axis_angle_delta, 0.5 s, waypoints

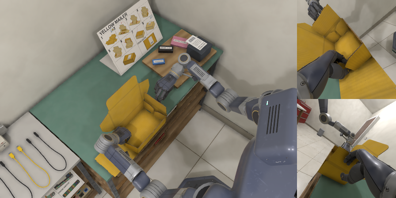R 542 -169 901, 2 51 -86, 3 86 51, 35, tips 15 22 124, 24 73 125, 6 71 125, -10 40 66, -22 39 59. L 571 103 796, 10 -1 -100, -3 100 -2, 0, tips 15 -46 122, 21 -59 124, 4 -59 124, -12 -59 121, -28 -60 109. Base. Camera 148 424 2039, 33 -41 -85, -78 -63 0

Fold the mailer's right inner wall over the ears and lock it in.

right position: 0.1 4.6 -2.8; rotation: 1.00 -0.06 0.00 3.6; gripper: 0.0; thumb: 0.1 1.6 -0.4; index: -0.1 -1.0 -0.1; middle: 0.0 -0.8 -0.2; ring: 0.0 0.0 -0.3; little: 0.1 0.0 -0.3
left position: -0.2 0.1 -1.0; rotation: 0.84 0.44 -0.32 0.7; thumb: 0.1 -0.9 -0.3; index: 0.0 0.3 0.0; middle: 0.0 0.1 0.0; ring: -0.1 0.0 -0.1; little: 0.1 -0.1 0.0
base: 0.0 0.0 0.0
